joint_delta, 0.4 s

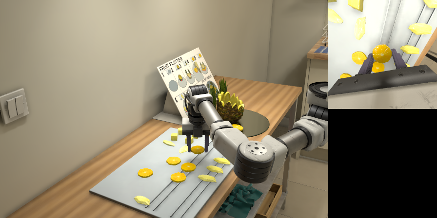R joints -75 88 80 121 85 95 17, 649 94 63, 5 -8 -100, -89 -46 0, 51. Torso joints 606. Base. Camera 128 1129 718, 50 -78 -39, -85 -52 -4

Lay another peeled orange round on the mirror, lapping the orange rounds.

R543510504546514481361498 B500500500
